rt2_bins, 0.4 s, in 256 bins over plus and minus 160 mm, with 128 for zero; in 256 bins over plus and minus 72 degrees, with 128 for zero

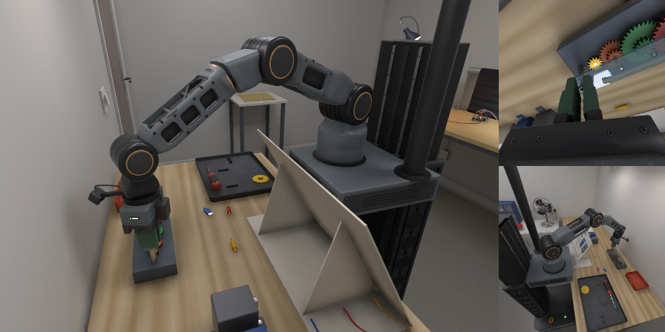R 621 185 99, 0 -1 -100, -30 -95 1, 8. Base. Camera 566 717 498, -26 -86 -43, -96 29 -1

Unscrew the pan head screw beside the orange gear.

0 128 129 128 128 128 124 193 128 128 128
